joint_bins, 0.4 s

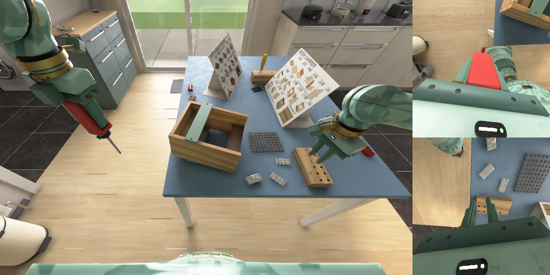R joints 99 72 -106 115 114 -94 -37, 400 -355 217, 0 0 -100, 95 33 0, 22. L joints 120 60 -100 117 144 -114 79, 402 273 377, 1 -2 -100, -26 -96 2, 42. Torso joints 383. Base. Head 0 50. Camera 128 0 635, 64 0 -77, 0 -100 0

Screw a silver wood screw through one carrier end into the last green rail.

96 138 123 92 101 172 113 51 128 128 128 128 128 128 128 74 128 128 128 128 128 128
